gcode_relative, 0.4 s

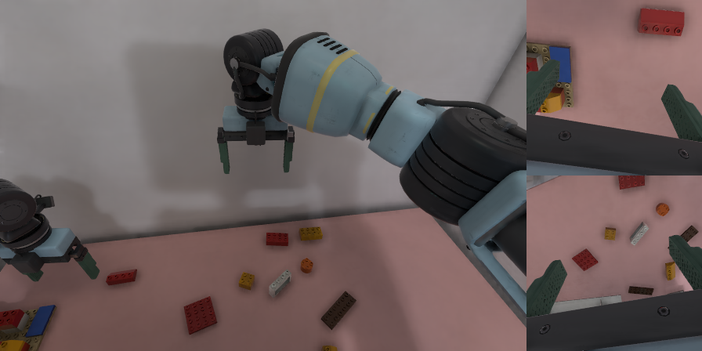R 594 -4 314, 0 0 -100, 0 -100 0, 110. L 481 407 125, 0 -1 -100, 0 -100 1, 110. Base. Camera 175 -3 633, 77 -3 -63, -3 -100 0

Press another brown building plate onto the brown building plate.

T2 G91 G1 X10.8 Y-94.3 Z15.3 A0.2 B0.1 C-3.9 S110.0
